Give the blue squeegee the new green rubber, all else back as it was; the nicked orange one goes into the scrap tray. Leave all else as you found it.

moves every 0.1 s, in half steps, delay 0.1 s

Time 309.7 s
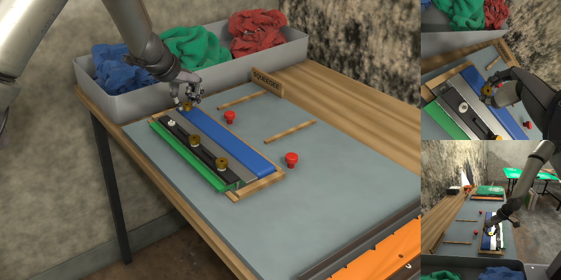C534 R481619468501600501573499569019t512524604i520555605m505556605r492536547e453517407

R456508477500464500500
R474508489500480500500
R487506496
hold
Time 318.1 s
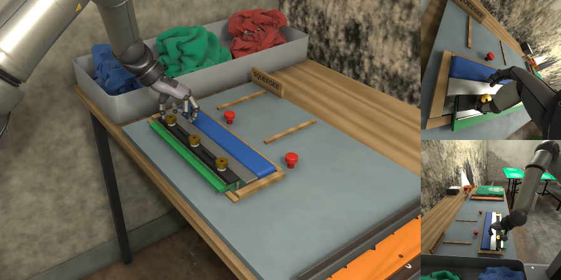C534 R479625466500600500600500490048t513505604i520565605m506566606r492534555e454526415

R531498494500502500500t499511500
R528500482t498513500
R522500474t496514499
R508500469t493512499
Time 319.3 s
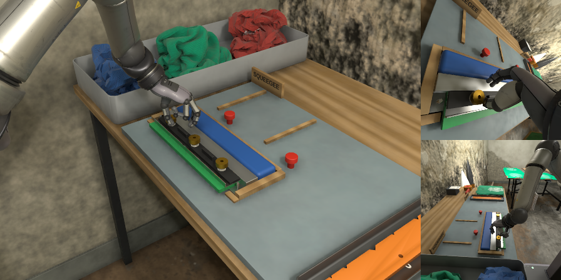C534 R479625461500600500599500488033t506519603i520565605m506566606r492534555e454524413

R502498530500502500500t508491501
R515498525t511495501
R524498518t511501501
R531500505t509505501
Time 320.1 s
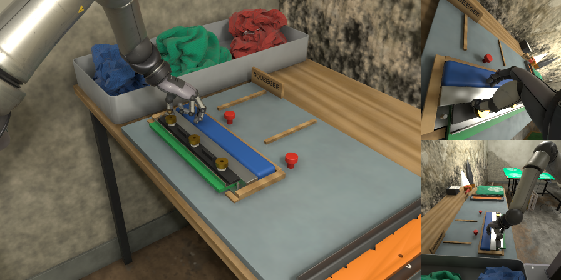C534 R483625465500600501599500487045t522508604i520565605m506566606r492534555e455527415

R496498469t494508500
R482500475t492504500
R473500482500500500500t490499500e497492497
R467502494500500500500t488495500
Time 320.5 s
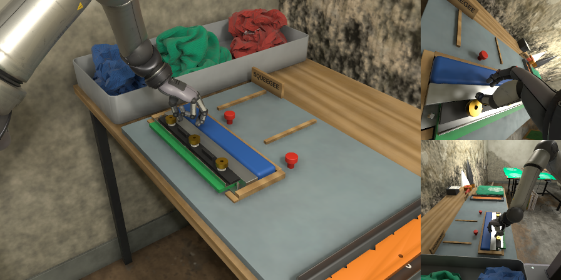C534 R483624461500600500599500486030t520523604i520565605m506566606r492534555e455525413

R466502504t489490500
R469502515t491486501
R475502523500500500500t495483502
R481502523t500480502
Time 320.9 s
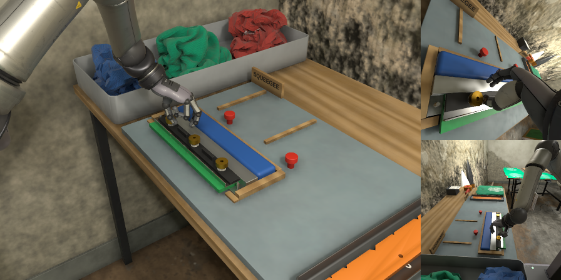C534 R479624461500600500599500485027t506526602i520565605m506566606r492534555e455524414

Rt505478502
Rt508478502
Rt511477502
Rt514477502
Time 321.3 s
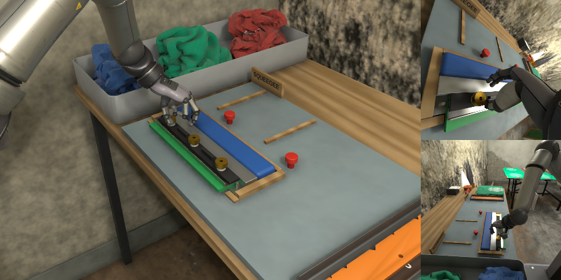C534 R479624462500600500599500485032t501521602i520565605m506566606r492534555e454525415

R489500509500502500500t518479501
Rt510497500
Rt501510501
Rt496513501
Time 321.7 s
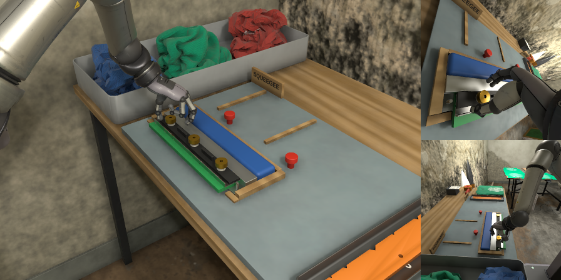C534 R477625464500600500599500485053t517500604i520565605m506566606r492534555e453525416

Rt496511500
R499500501t497507500
Rt498507499
Rt498508499
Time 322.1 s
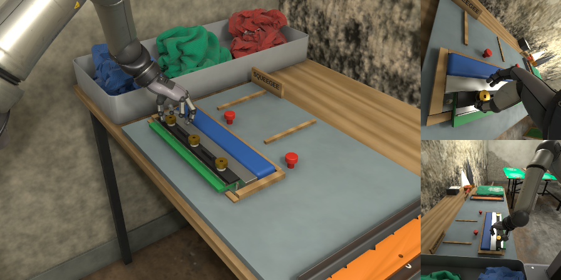C534 R477625464500600500599500485045t513508605i520565605m506566606r492534555e453525416

R494496500t498508499
R486494500500494500500t499503500i500498500m500498500
R482494502500466500500t500508500i500497500m500496499
R482496502500432500500t501517498i499492499m499491498r500500498e501474473
R484498502500406500500t502529493i499486498m499486496e510472460
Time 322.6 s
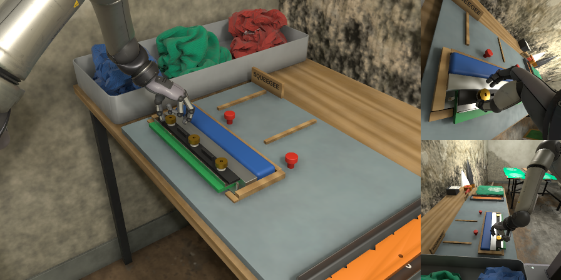C534 R476624464500600500599500489039t513512604i520564605m506564605r492534555e453525415

R492498500500394500500i499487497m499487496r500500497e520474450
R499498499500390500500t499496501i501504501m500505502r500500502
R501498499500392500500t498499501i501503501m501503502r500500502
R500498497500420500500t498511497i500497500m501497500r500500501
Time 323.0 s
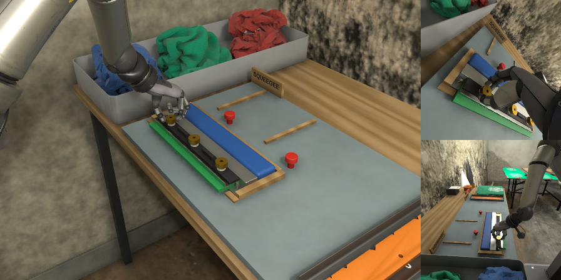C534 R473624464500600500590500543020t516523604i519555604m504555603r492534553e455520409

R499502499500454500500t500525491i499488497m500488496r500500497
Rt502529489i498486496m499487495r500500497
R501500501500494500500t502528489i498486496m499487495
Rr500500498
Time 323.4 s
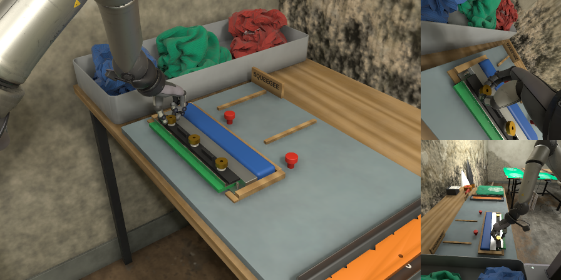C534 R473624464500600500570500571018t514524604i520555605m505554604r492534553e459520403

Rt502528488r500500498
Rr500500498
Rr500500498
hold
Rr500501498
hold
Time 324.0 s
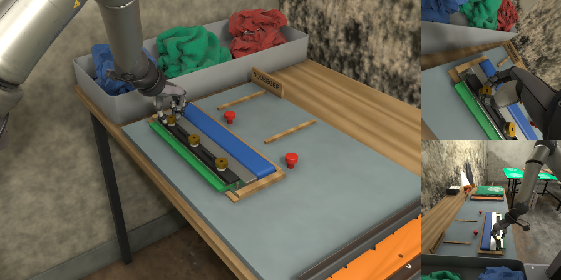C534 R473624464500600500570500572018t514524604i520554605m504554604r492534549e460520402

hold
R500500500500520500500
R500500500500540500500t501528488r500501499
R501500501500562500500
R501500501499574499500
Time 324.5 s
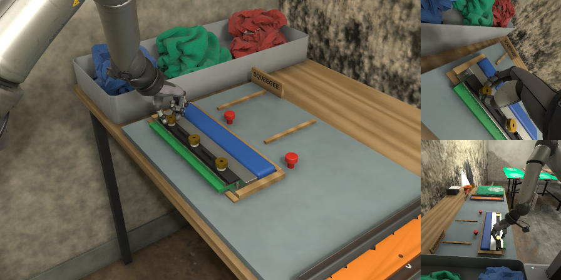C534 R473624464500600500578500563018t513524604i520554605m504554604r492535548e458520404

R500500500499568499500
R500500500500492500500t507528488e504500496
hold
Rt510528488
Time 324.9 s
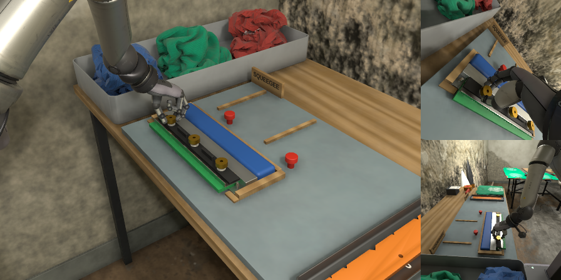C534 R473624464500600500589500545018t509524604i520554605m504555605r492536547e454520409

hold
hold
R499500501500510500500i498486495
R500500503500520500500
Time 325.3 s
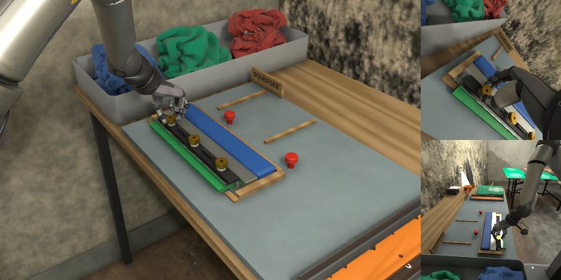C534 R473624464500600500584500554018t512524604i520554605m504554604r492536547e457520406

R499500504500528500500
R499500504497534500500t504526490i497488496m500490496
R500500503499548501500t505528488i497487495m500488495
R500500503500566500500
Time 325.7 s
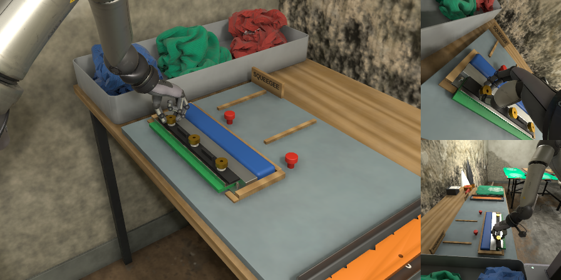C534 R473624464500600500592500540017t512524604i520553605m504554605r492536547e455520409

R500500500500586500500
R500500500499596499500t509529488m500487494e487532543
R500500500500494500500e500498497
hold
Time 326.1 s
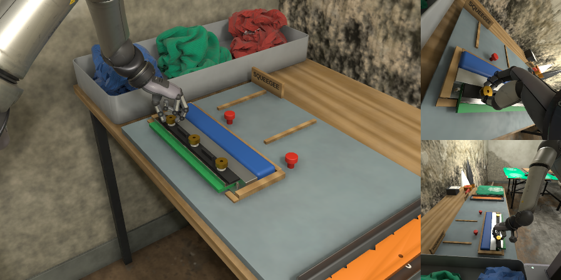C534 R473624465500600500600500498016t507524603i520552604m504555605r492536547e452523415

Rt515529487i497490496
hold
hold
R499498501t508525490i498489496m500489495
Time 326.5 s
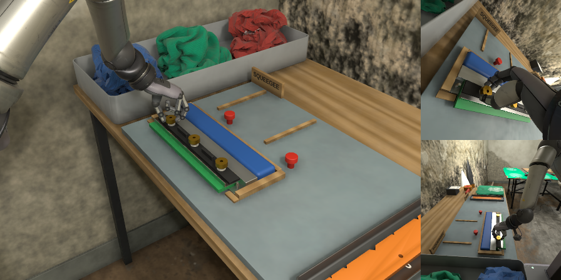C534 R473624464500600500598500519017t512524604i519553604m504554605r492536547e453522413

R500496500t503511497i500495499m500495498
Rt499499500i501500500m500501500
R501494501i500501500
R506484503500500500500t500499500i500502500m500502500
R516474504500496500500t501498500i499503500m500503500
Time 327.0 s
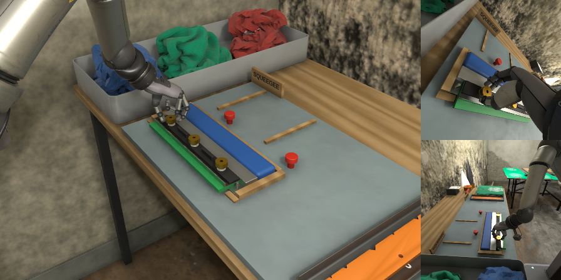C534 R474624465500600500598500519021t511521604i520554605m504556605r492536547e453522412

R541472509500486500500t501494499i500507500m500506500r500499501
R570480514500478500500t501493499i500507500m501507500r500499504
R594490521500470500500t501495500i500506500r500498505
R608496523500464500500i500504501r500498505e553530471
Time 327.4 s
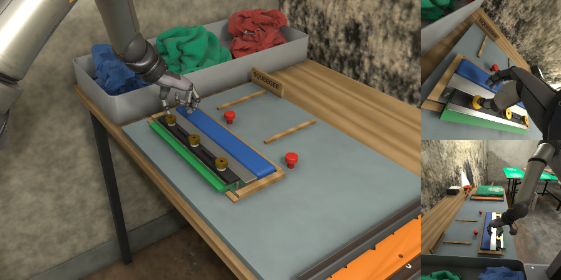C534 R481620466500600500596500527034t512515604i520561605m504562605r492535549e454520409

R612498524500462500500t500500501r500499504e556536470
R609498524501464499500r500500503e555542472
R598500519500470497500t500501500
R578500517500474497500
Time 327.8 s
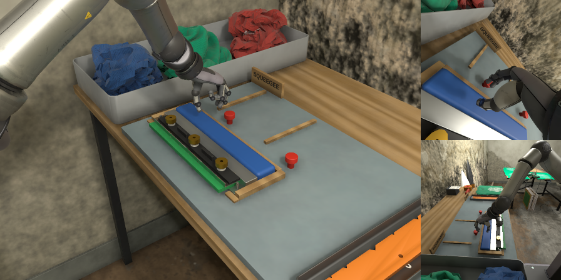C534 R499620470499600500589501546037t512514605i520564606m505564605r492534554e463526405

R555502511500482497500r500500501
R537504508501488499500
R518504504
R509500503500496500500
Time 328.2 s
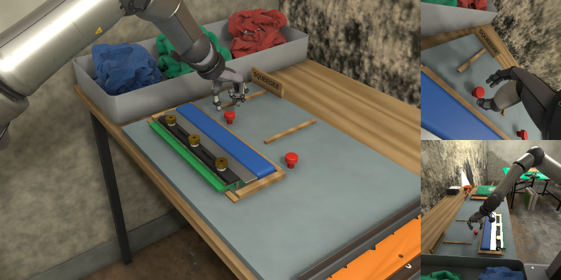C534 R508621472500600500584500554037t513515604i520564606m505564605r492534555e468531403

hold
hold
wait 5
R496500502
hold
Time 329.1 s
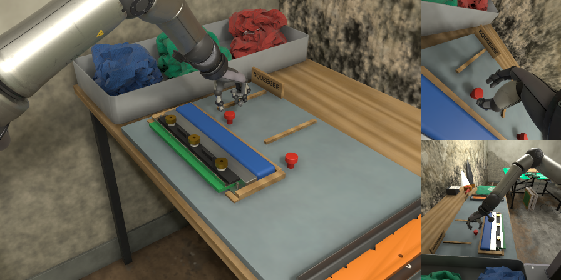C534 R509621472500600500583500555037t513515604i520564606m505564605r492534555e469532402

hold
hold
R497498500
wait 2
R499506501
R499514501
R497524500
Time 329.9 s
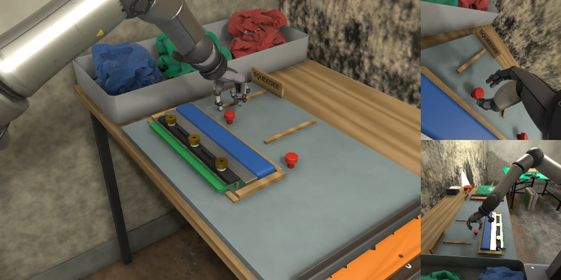C534 R509621473500600500583500555037t513515604i520564606m505564605r492534555e469532403

R499528499t500504500i500495499m501497500
R499526499t500505500i500494499m501496500
R497518500i500495500m500496500
R497510500t500504500i500496500m500496500
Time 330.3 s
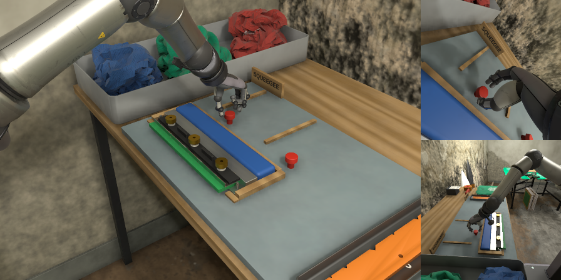C534 R509625473500600500583500555031t513517604i520560605m505562605r492534555e469534404

Rt500504500i500496500m500496500
Rt500504500i500496500m500496500
Rt500504500i500496500m500496500
Rt500499500i500501500m500496500
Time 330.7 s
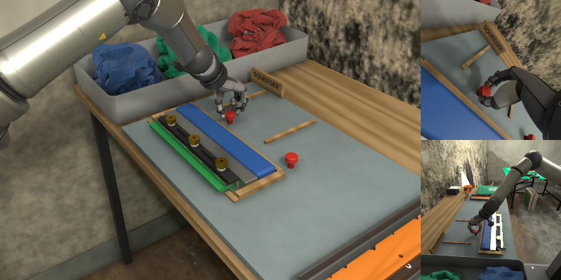C534 R509627473500600500583500556023t513521605i520556605m505557605r492534555e469535405

Rt500501500i500499500m500501500
Rt500506498i500497499m500499499r500500499
R499498501t501513497i499494499m500497499r500500498
R499490501t501511498i499495499m500496499
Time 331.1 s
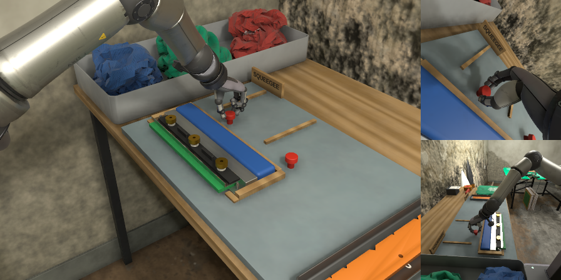C534 R509627473500600500583500555021t513522604i520555605m505556605r492534555e469535405

R499482501m500495499r500500497
R497468500t501509498i499494498m500495498
R497460500r500500498
R497466500t501510497r500500498
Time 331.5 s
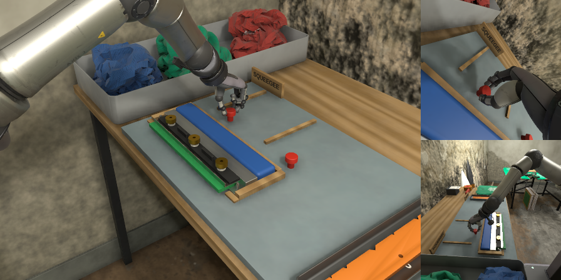C534 R509624473500600500583500555019t513523605i520555605m505555605r492534552e469534404

Rt501511497r500500498
Rr500500498
Rr500500498
Rr500501498
Rt501512497i499494499m500495499
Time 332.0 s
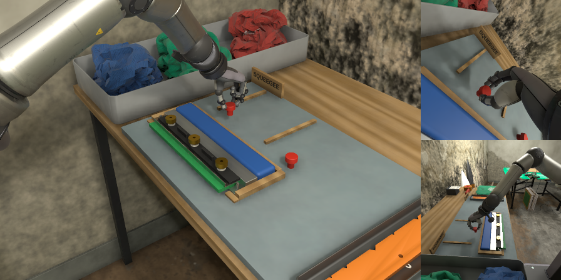C534 R509621473500600500583500556019t513523604i520555605m505555605r492534549e468532403

R490494499m499494498r500501499
R475488501i499493498r500501499
R451484503e483474500
R422488506t501513497r500501499e472466509
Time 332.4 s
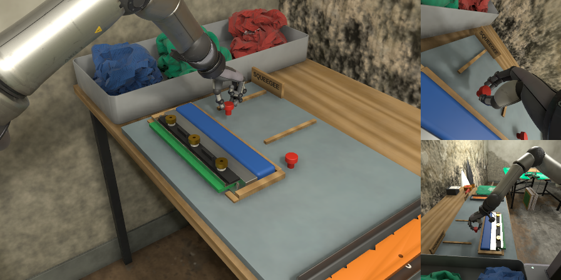C534 R507620473500600500583500555019t513523604i520554605m505555605r492535548e468531403

R396492508t501513496e462462516
R374496510e452460524
R366498510e450464527
R366500507e451470528
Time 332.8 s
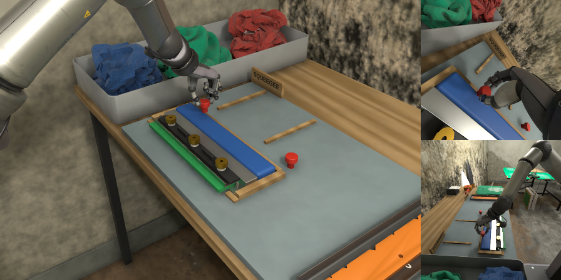C534 R490619474500600500583500555019t513523604i520554605m505555605r492536547e462525405

R377500507
R395500505
R420504506
R445510503
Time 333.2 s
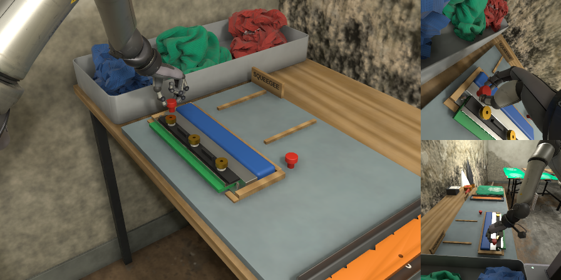C534 R471619475500600500583500555019t513523604i520554605m504555605r492536547e455521409

R468510502
hold
hold
hold
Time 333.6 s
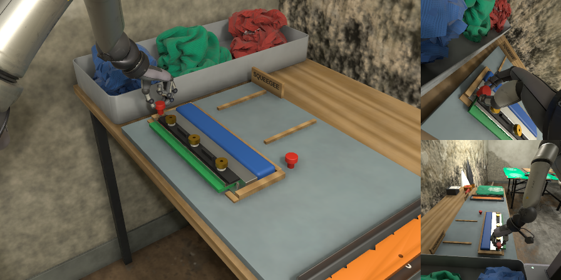C534 R466620475500600500583500555019t513523604i520554605m504555605r492536547e452520412

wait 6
R500500500
hold
hold
R500502500501502499500
R500506500
R497508500
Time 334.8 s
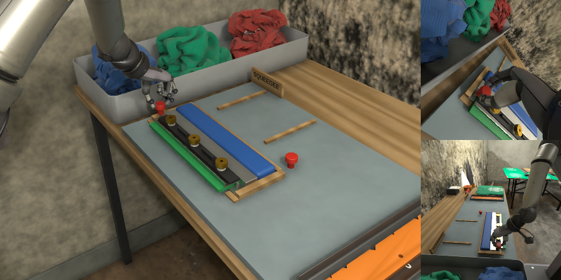C534 R466621476500600500583500555019t513523604i520554605m504555605r492536547e452521412

R497510500
R497510500
R500508500
R500506500
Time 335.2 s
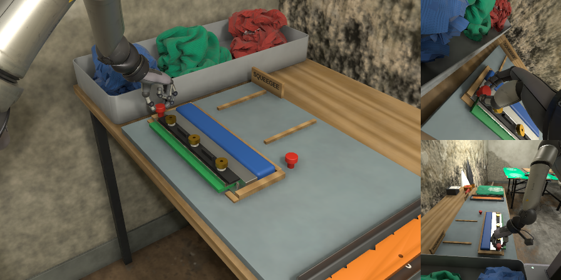C534 R466622476500600500584500555019t513523604i520554605m504555605r492536547e452522413

hold
hold
hold
R500504500t500518494i499491497m500492496
R500508500t503532486i498483494m500485493r500500501
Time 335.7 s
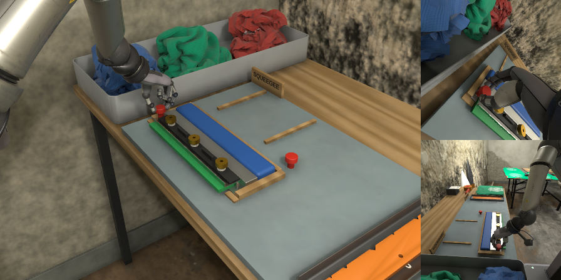C534 R466623476500600500584499555019t513523604i520554605m504555605r492536547e452522414

R500512500t506543474i497476489m500478488
R500514500t507543473
R500514500t507544472i497476489m500477487
R500516500t507543473i497476489r500500499
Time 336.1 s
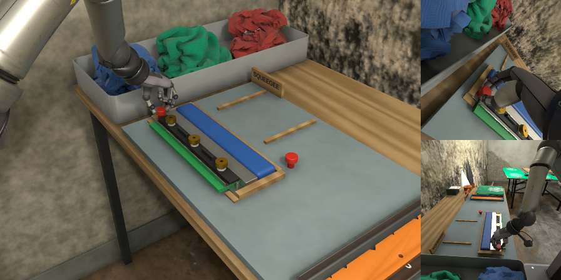C534 R466625476500600500584500555016t512525604i519553605m503554604r492536548e452523414

R500518500
R500522500
R500528500
R500532500t508544471m501478488
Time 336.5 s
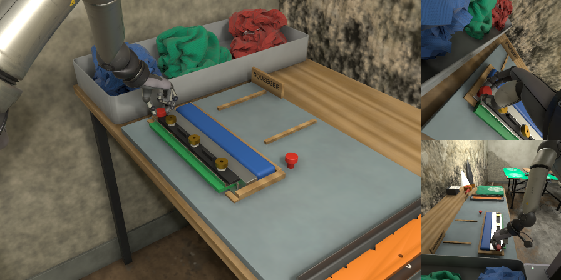C534 R466625476501600501584499555016t511525604i520553605m503554604r492536547e452524415

R500536500
R500538500
R501540501
hold
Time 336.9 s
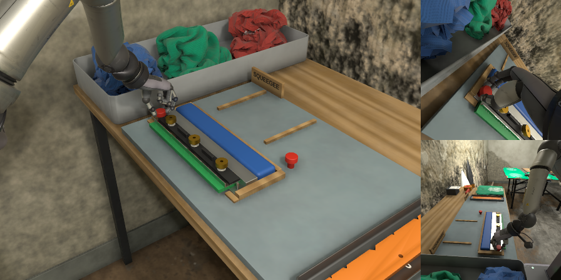C534 R466626476502600502584497555016t511524604i520552605m503554604r492536547e452525416

hold
hold
R500526500497500503500
R500514500499500501500
R500502500500500500500
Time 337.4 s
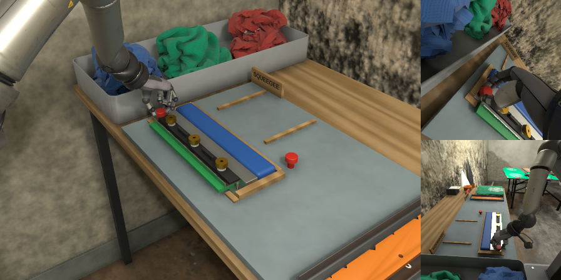C534 R466626476502600502584497554016t511524604i520552604m503554603r492536547e452525416

R500492500
R500492500501500499500
R500492500
hold
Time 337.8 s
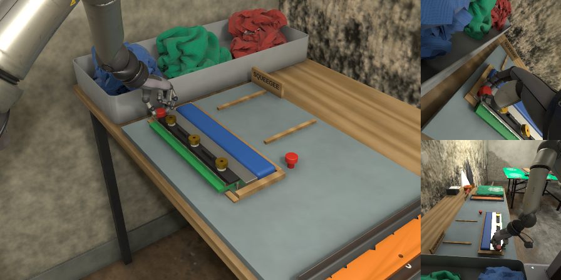C534 R466625476502600502584497554016t511524604i520552605m503554604r492536547e452524415

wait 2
R500498500t504525490i498488496m501488495
R500500500t500500499i500499500m500499500
R500502500t500499500i500501500m500501500
R500502500t500498500i500503500m499503500
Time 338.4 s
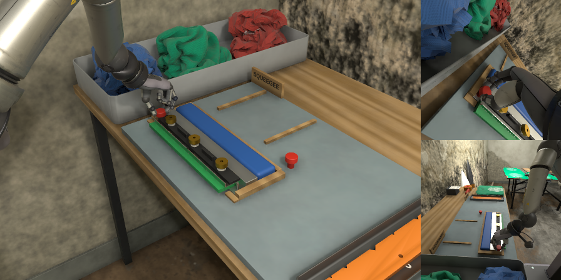C534 R466625475502600502584497554018t512523604i520553605m504554605r492536547e452523415

R500498500t500498500i500504500m499504500
R500494500t500493500i500508500m500508500r500499502
R500486500t501492500i500508500m501507500r500499504
R499478499t501495500i500505500m502503500r500499504
